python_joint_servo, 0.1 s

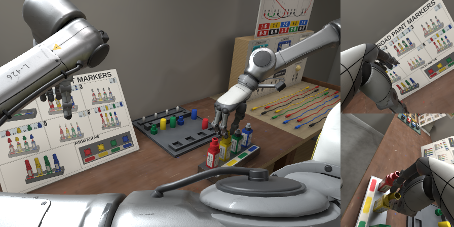R joints 99 83 -117 119 -48 31 122, 468 -202 134, 1 0 -100, 18 98 0, 13, tips 16 37 134, 26 65 135, 6 66 135, -11 47 60. L joints 64 61 -39 123 61 -98 65, 634 227 275, 0 0 -100, -100 0 0, 104, tips 9 10 133, 25 -112 135, 7 -113 135, -11 -113 131. Torso joints 690. Base. Camera 41 371 530, 70 -56 -44, -61 -79 3
right.servo_j([1.726, 1.453, -2.036, 2.082, -0.840, 0.540, 2.130])
right.gripper.move(0.013)
right.move_thumb(0.016, 0.037, 0.134)
right.move_index(0.026, 0.065, 0.135)
right.move_middle(0.006, 0.066, 0.135)
right.move_ring(-0.011, 0.047, 0.060)
left.servo_j([1.122, 1.058, -0.674, 2.151, 1.068, -1.705, 1.141])
left.gripper.move(0.104)
left.move_thumb(0.009, 0.010, 0.133)
left.move_index(0.025, -0.112, 0.135)
left.move_middle(0.007, -0.113, 0.135)
left.move_ring(-0.011, -0.113, 0.131)
torso.move(0.690)
base.move(0.000, 0.000, 0.000)

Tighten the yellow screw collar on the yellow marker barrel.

right.servo_j([1.623, 1.360, -1.902, 1.943, -0.692, 0.859, 1.649])
right.gripper.move(0.022)
right.move_thumb(0.015, 0.031, 0.134)
right.move_index(0.026, 0.071, 0.135)
right.move_middle(0.006, 0.072, 0.135)
right.move_ring(-0.011, 0.045, 0.064)
left.servo_j([1.120, 1.059, -0.674, 2.150, 1.067, -1.703, 1.140])
